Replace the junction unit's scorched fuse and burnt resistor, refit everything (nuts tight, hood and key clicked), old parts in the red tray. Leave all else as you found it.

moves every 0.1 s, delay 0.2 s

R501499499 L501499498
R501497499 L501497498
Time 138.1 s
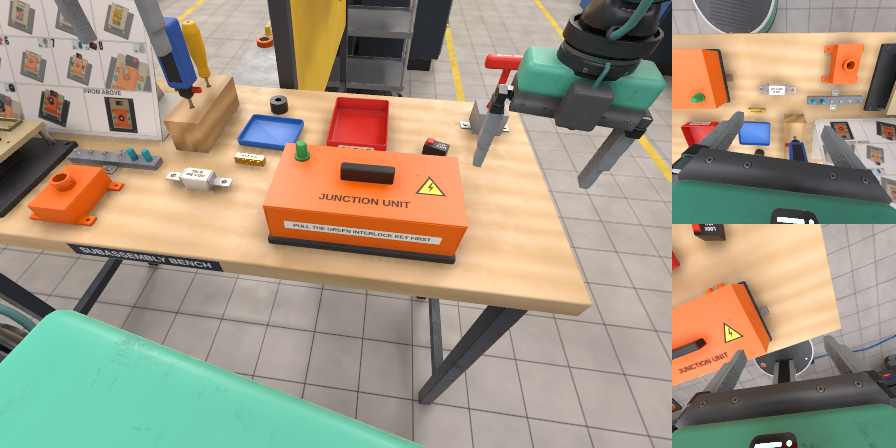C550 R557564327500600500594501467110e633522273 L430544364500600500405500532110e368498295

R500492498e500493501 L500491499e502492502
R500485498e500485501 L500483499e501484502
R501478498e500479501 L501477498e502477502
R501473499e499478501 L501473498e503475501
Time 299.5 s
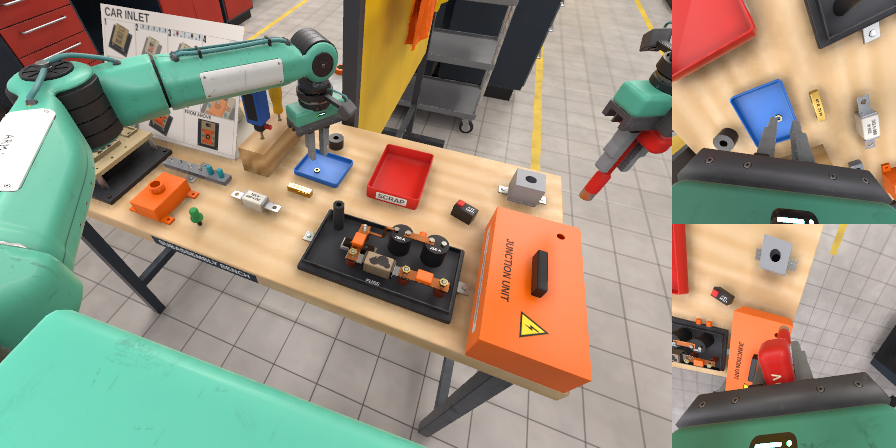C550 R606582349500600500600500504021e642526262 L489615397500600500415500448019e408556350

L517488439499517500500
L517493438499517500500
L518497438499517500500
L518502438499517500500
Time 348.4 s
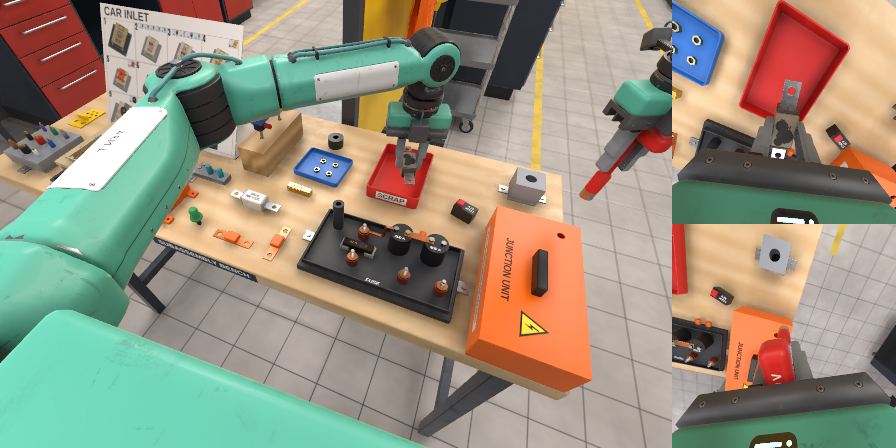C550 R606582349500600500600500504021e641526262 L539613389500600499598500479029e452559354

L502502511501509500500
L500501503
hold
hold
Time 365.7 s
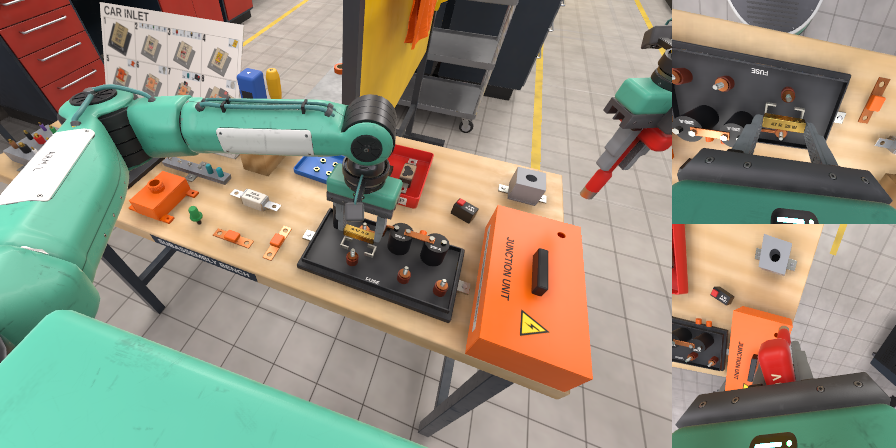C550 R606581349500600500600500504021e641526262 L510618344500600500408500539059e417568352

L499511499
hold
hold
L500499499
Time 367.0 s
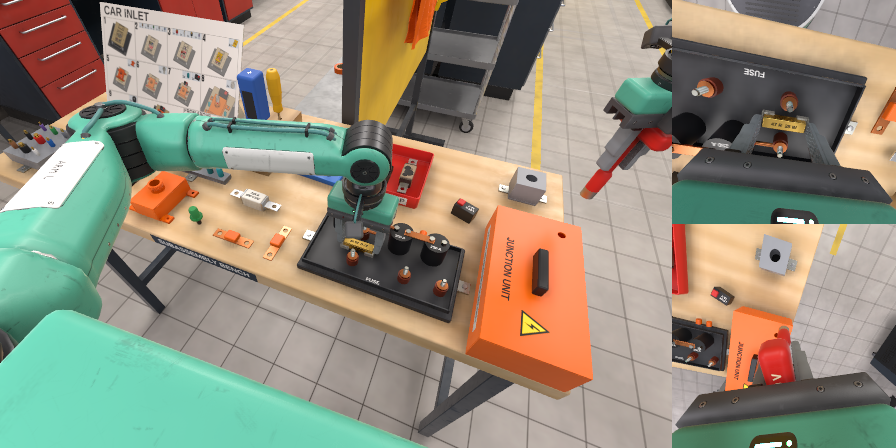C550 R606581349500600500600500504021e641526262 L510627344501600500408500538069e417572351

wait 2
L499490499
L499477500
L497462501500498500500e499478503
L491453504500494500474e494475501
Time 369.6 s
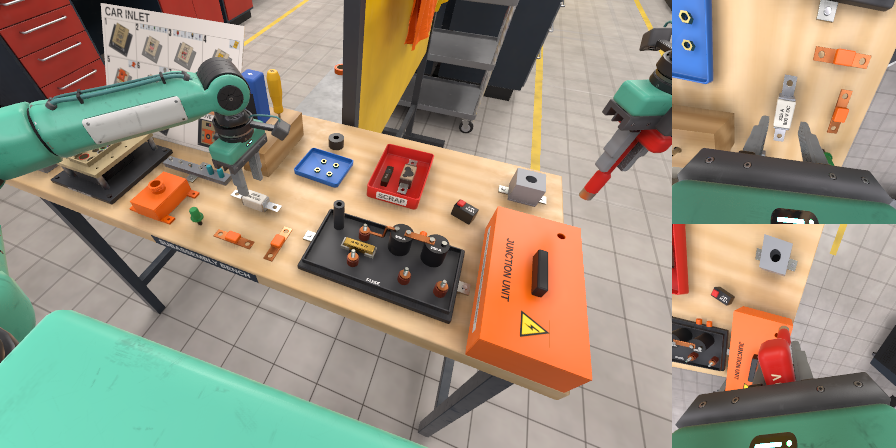C550 R606582349500600500600500504021e642526262 L454620378501600500458500409042e374565329

L500521498e502505501
L500516499e503502502
L500508499
hold
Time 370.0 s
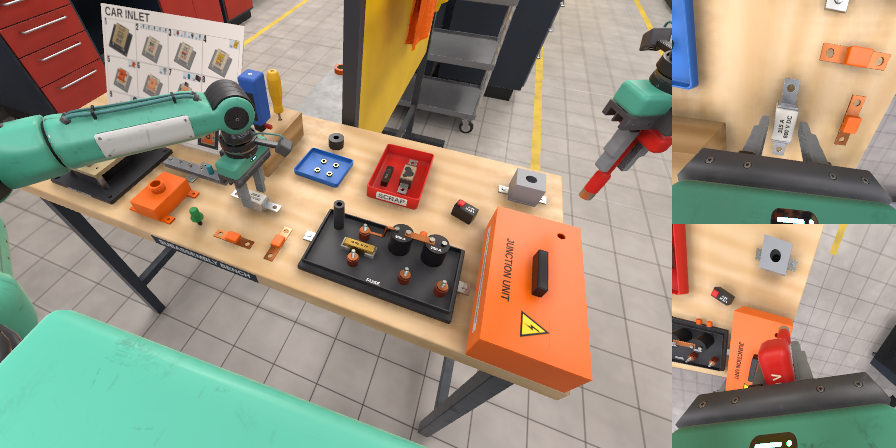C550 R606582349500600500600500504021e642526262 L454630378501600500458500409042e374568329

hold
hold
L500499499500500500460
L500499499500500500460
L500499499500500500466
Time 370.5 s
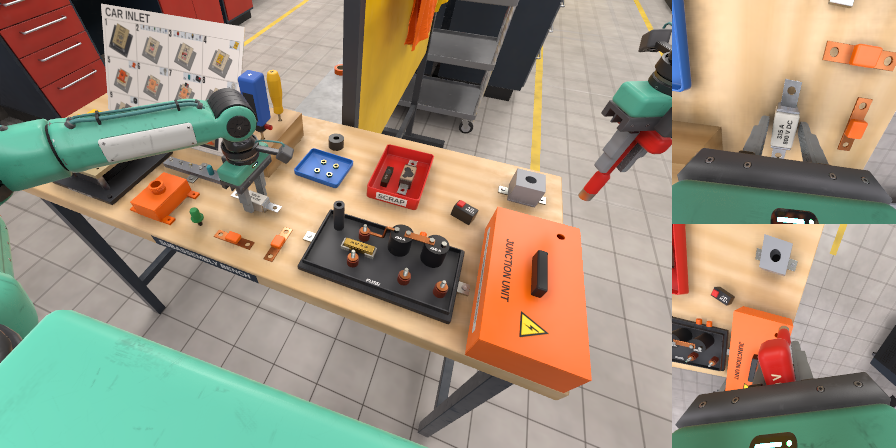C550 R606582349500600500600500504021e642526262 L454632378501600500458500409042e374568329

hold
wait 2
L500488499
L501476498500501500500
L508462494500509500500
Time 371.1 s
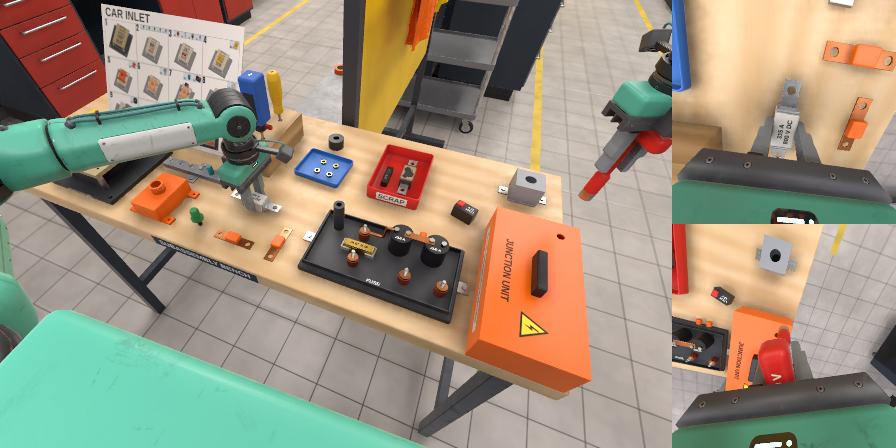C550 R606582349500600500600500504021e642526262 L454632378501600500458500409029e374568329

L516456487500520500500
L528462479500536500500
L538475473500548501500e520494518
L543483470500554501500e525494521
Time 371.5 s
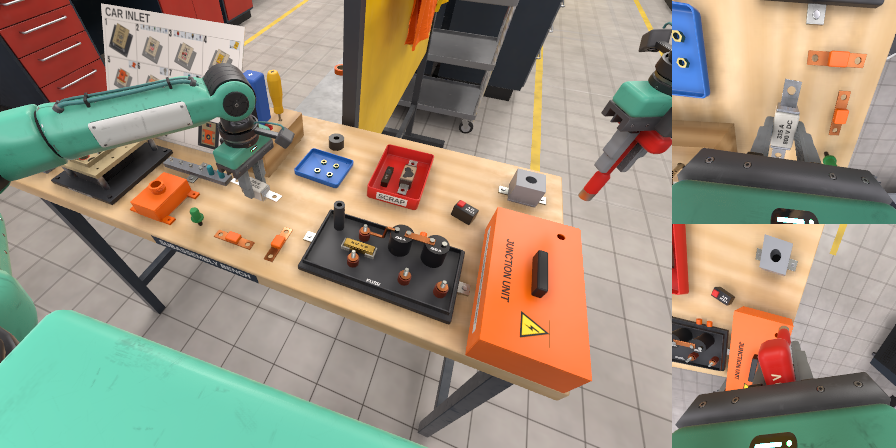C550 R606582349500600500600500504021e642526262 L457619375501600500446500416029e375565330

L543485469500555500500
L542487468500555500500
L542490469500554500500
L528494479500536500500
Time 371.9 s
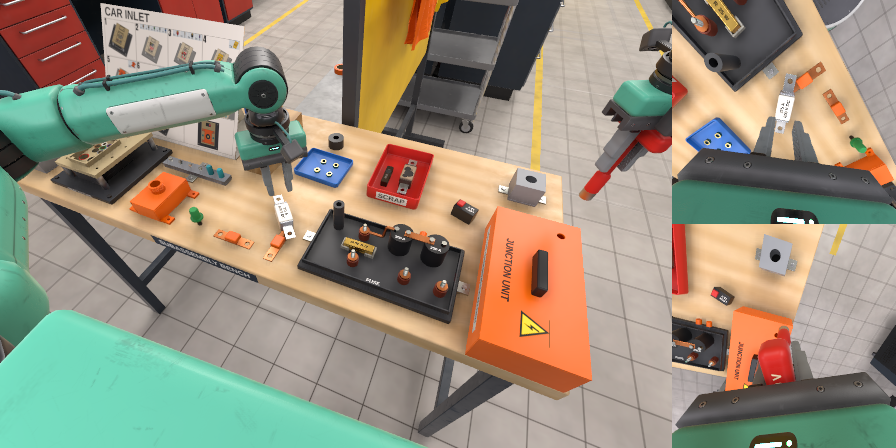C550 R606582349500600500600500504021e642526262 L474610364500600500403500475014e384562338

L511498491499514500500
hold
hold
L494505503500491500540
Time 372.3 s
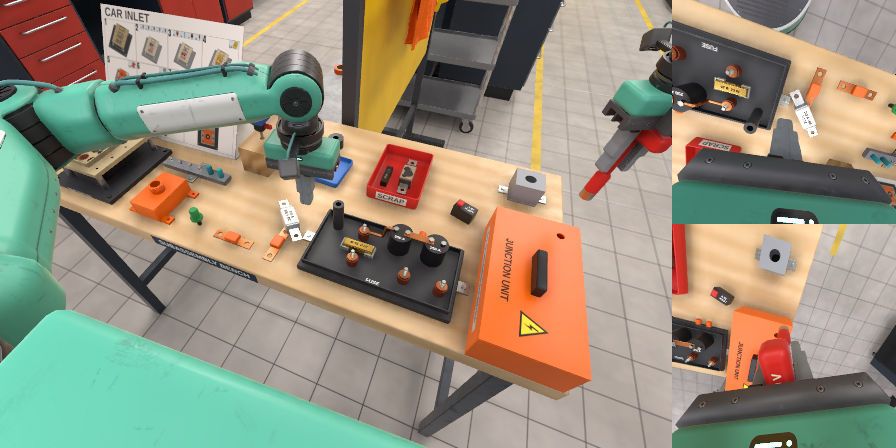C550 R606582349500600500600500504021e641526262 L486607355500600500404500527000e394562344

L488511508500481500540
L480519513500469500536
L475523517501462499500
L478521515501466499500
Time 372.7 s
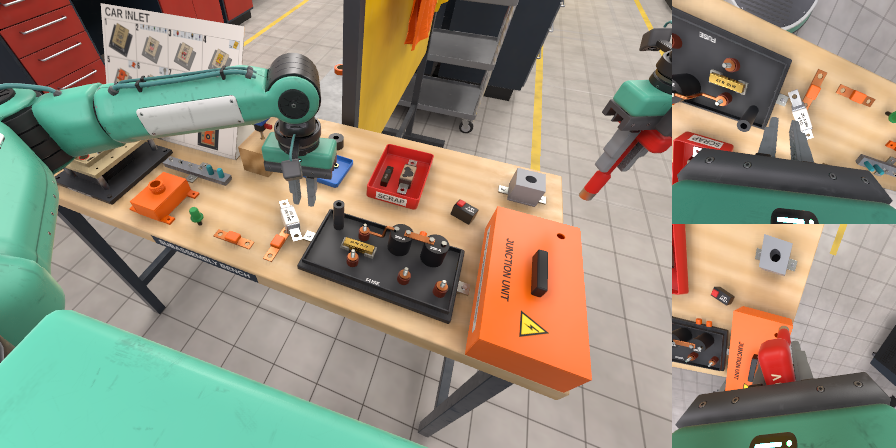C550 R606582349500600500600500504021e641526262 L484610357500600500401500515028e392563343

L485514510500476500500
L493506504500488500500
hold
hold
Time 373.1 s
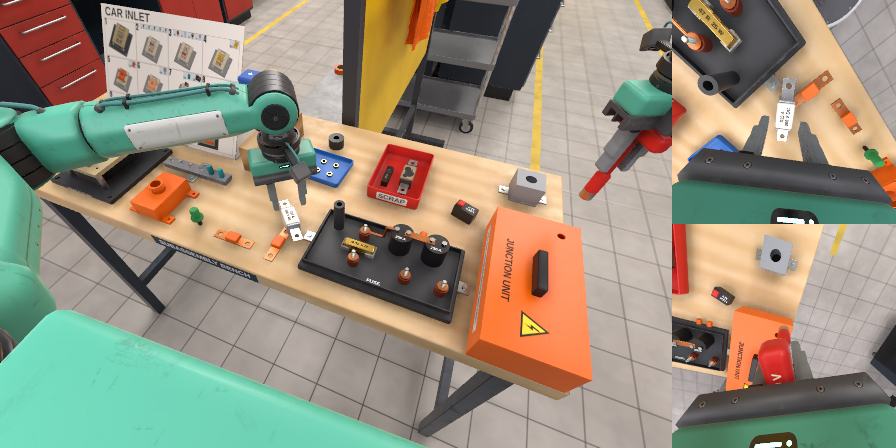C550 R606582349500600500600500504021e642526262 L475619363500600500406500467042e385567338

hold
L500511500498500499500
L500523500495500498500
L500529499e502508500
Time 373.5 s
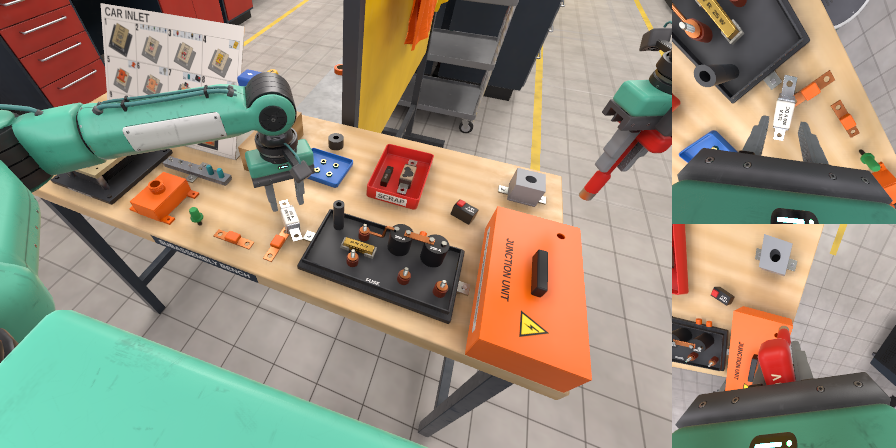C550 R606582349500600500600500504021e642526262 L475619364501600500406501466042e385567337

L500527498e502507500
L500516497
hold
hold
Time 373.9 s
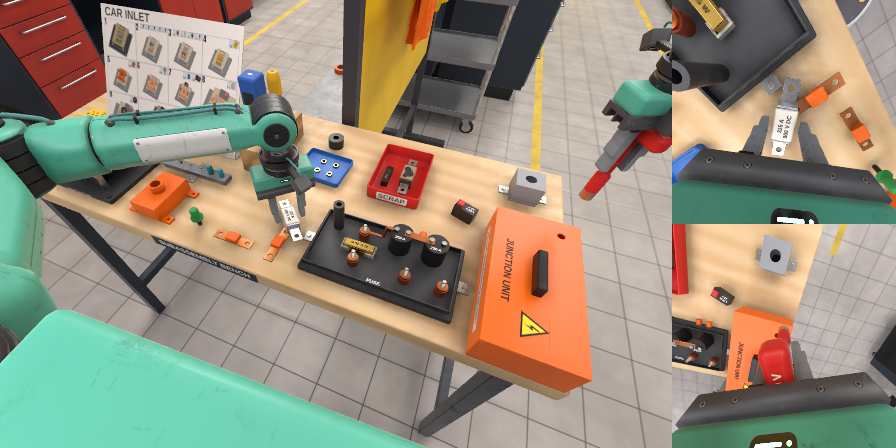C550 R606582349500600500600500504021e642526262 L475630364502600495406500466042e385570337

hold
L500499500500501500460
L500499500500501500460
L500499499500500500469
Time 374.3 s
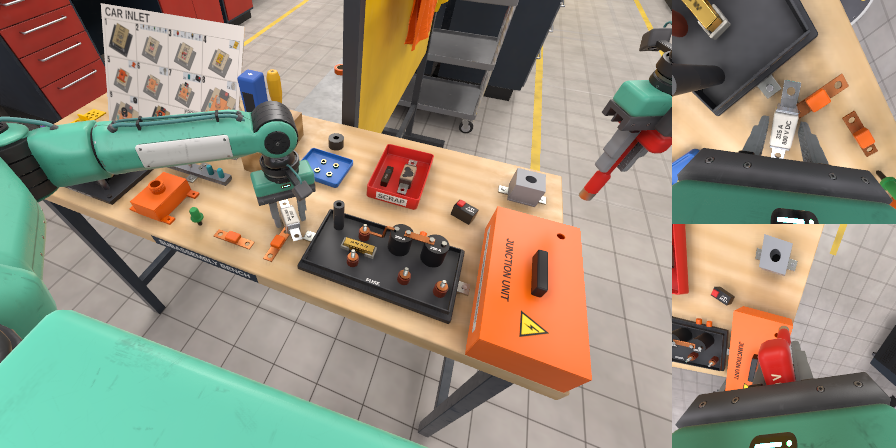C550 R606582349500600500600500504021e642526262 L475631363502600496406501466042e385571337

hold
hold
hold
L499488499501500500500
L500475499502501500500
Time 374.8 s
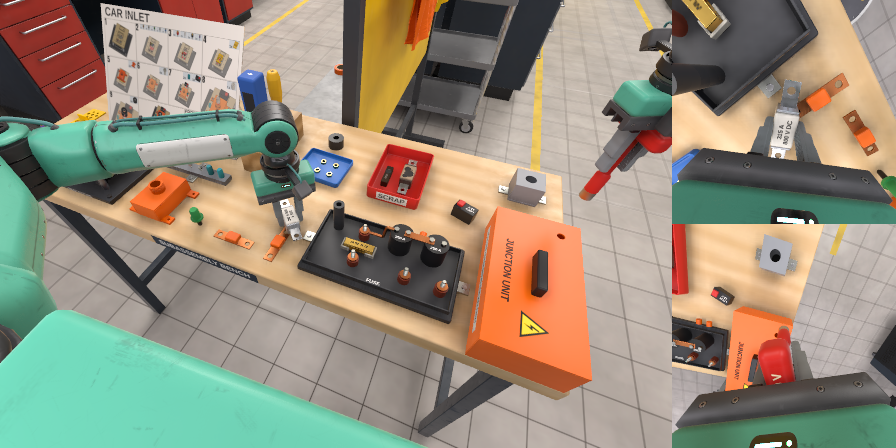C550 R606582349500600500600500504021e642526262 L475631363502600495406500466029e385571337

L504458497502506501500
L509449492502514501500
L521457484503531500500
L532472477502547500500e528488518
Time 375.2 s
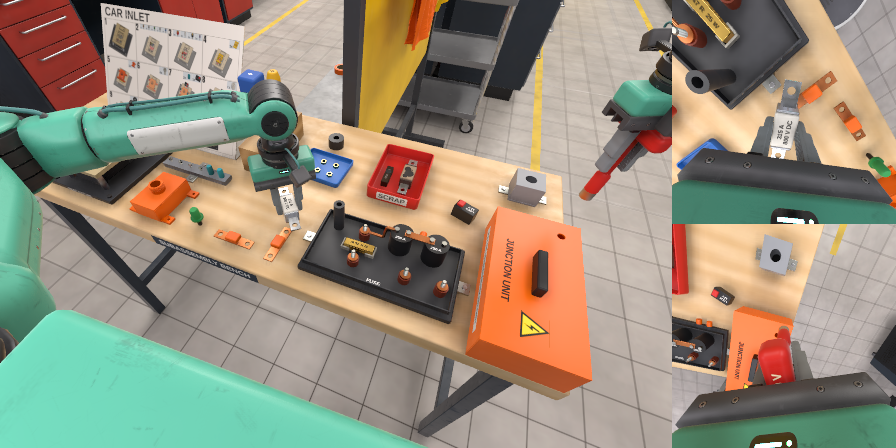C550 R606582349500600500600500504021e642526262 L476619363501600498404501472029e385568337

L538485473501555501500
L538491472501556500500
L537498472500556500500
L536502472500556500500
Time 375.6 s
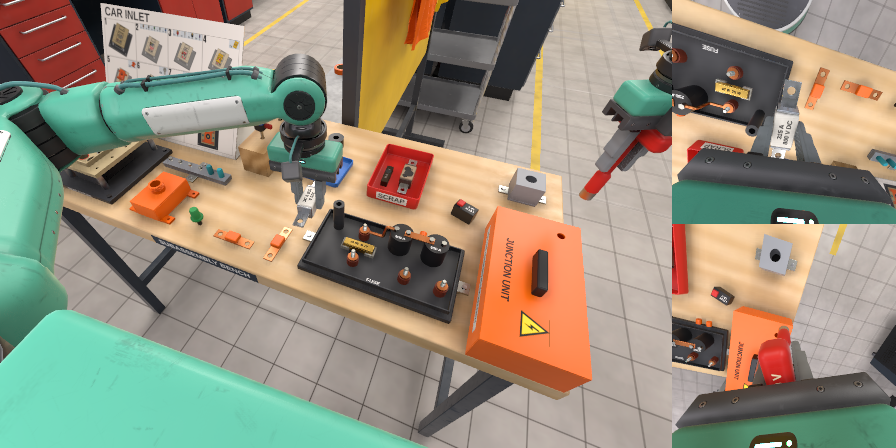C550 R606582349500600500600500504021e642526262 L489609354500600500408500539029e395563344

L536507472500556500500e539504514
L536511473500556499500e539505511
L535513474500555500500e538505510
L533514475500552500500
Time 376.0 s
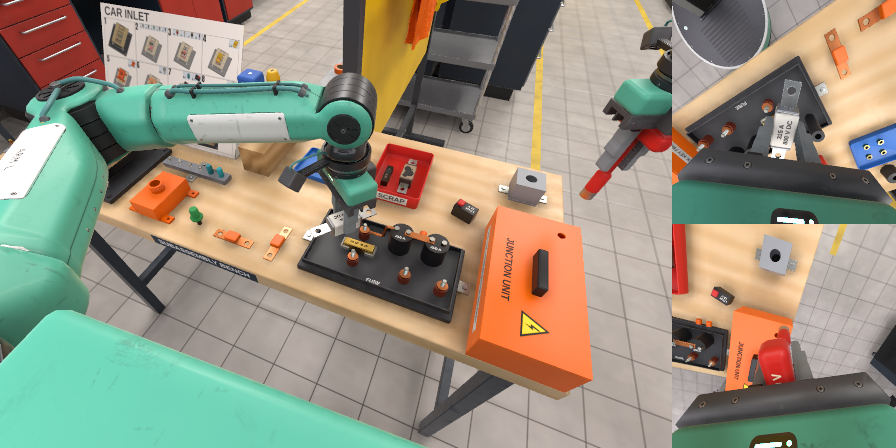C550 R606581349500600500600500504021e642525262 L505610342500600500466500594029e410564350

L525511480500541500500
L517506487500527499500
L507503493500514499500
hold
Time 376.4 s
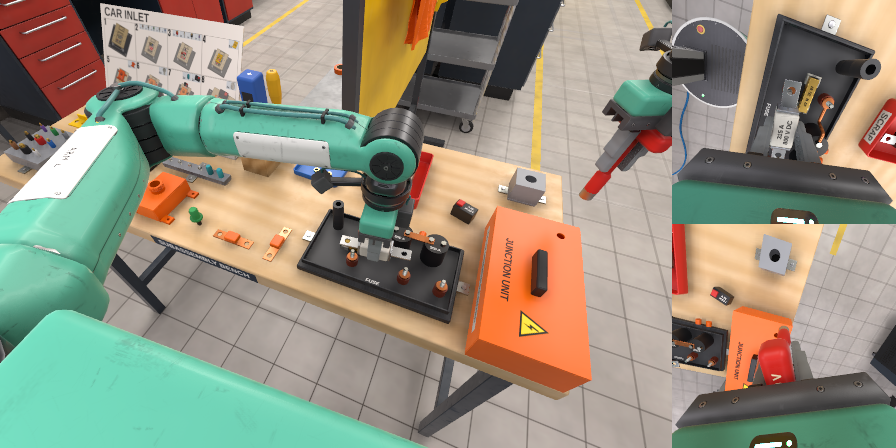C550 R606582349500600500600500504021e641526262 L517616333500600500532500595029e425566353

hold
hold
hold
hold
hold
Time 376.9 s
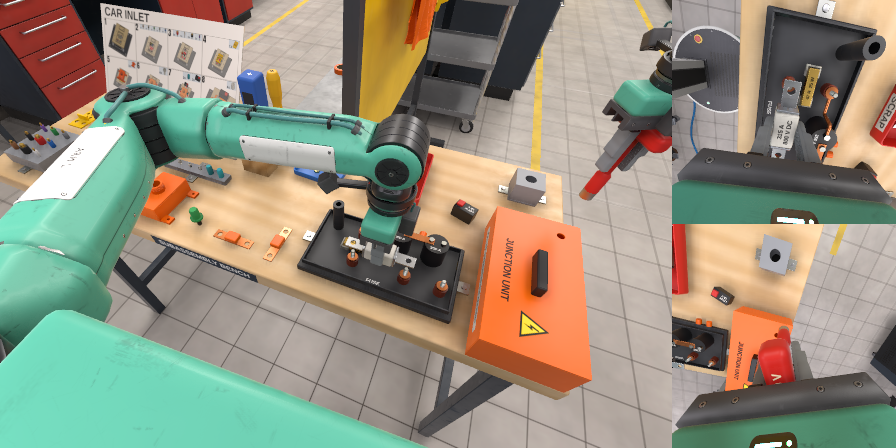C550 R606582349500600500600500504021e641526262 L518617332501600500539500592029e428567354

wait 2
L499507499
L499514499
L499515498
L499511499
L499506499
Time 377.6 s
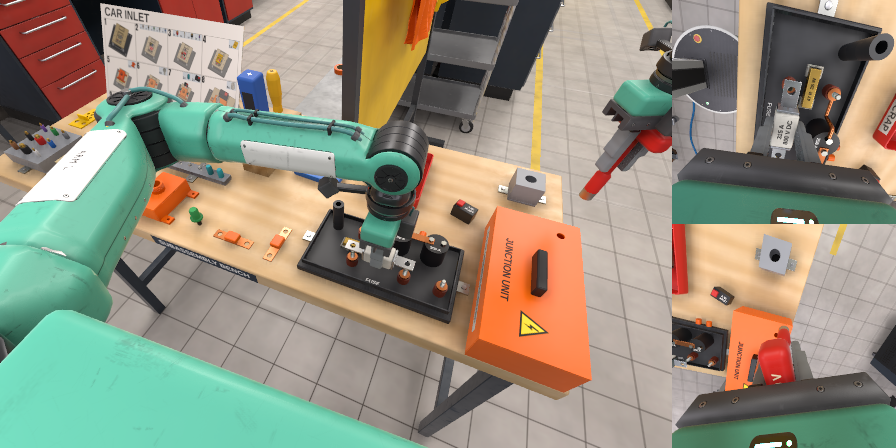C550 R606582349500600500600500504021e641526262 L518620332501600500539500592029e427569353

hold
hold
L499502499
L499505499
